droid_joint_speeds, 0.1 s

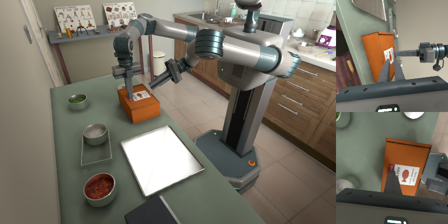R joints 107 26 -105 79 -74 86 -35, 695 -160 958, 0 0 -100, -100 8 0, 0. L joints 110 -11 -112 119 -139 101 40, 571 -148 985, 92 -8 -38, 37 -3 93, 14. Torso joints 608. Base. Camera 990 654 1477, -44 -67 -60, -84 55 0

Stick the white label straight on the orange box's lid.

[0.13, 0.14, 0.02, 0.42, 0.04, 0.01, 0.27, 1.00, 0.29, 0.26, -0.11, 0.38, 0.09, -0.12, 0.19, 0.89, -0.004, 0.000, 0.000, 0.00]
